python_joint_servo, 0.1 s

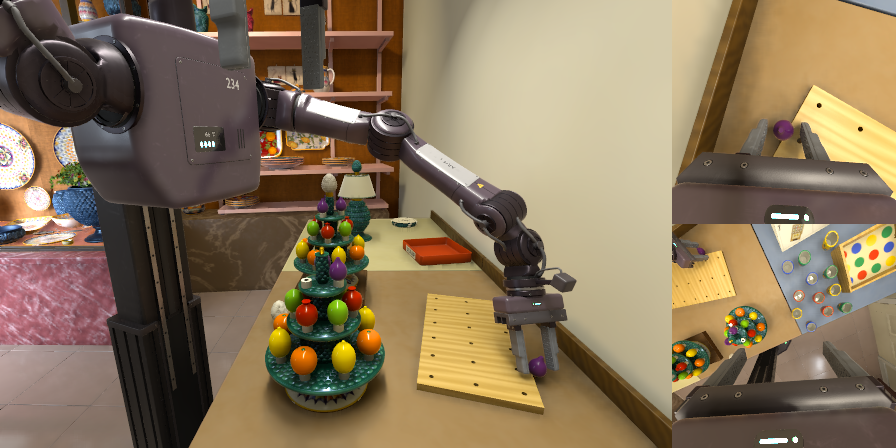R joints -12 146 44 113 -79 57 148, 394 -205 1352, 0 0 -100, 0 -100 0, 110. L joints 78 15 -125 40 -30 27 76, 676 140 892, 21 -35 -91, -86 -52 0, 47. Torso joints 867. Base. Camera 562 -474 1290, -39 89 -25, 92 40 -2
right.servo_j([-0.213, 2.552, 0.773, 1.968, -1.376, 0.991, 2.589])
right.gripper.move(0.110)
left.servo_j([1.361, 0.259, -2.174, 0.695, -0.531, 0.476, 1.323])
left.gripper.move(0.047)
torso.move(0.867)
base.move(0.000, 0.000, 0.000)

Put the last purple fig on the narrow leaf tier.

left.gripper.move(0.007)
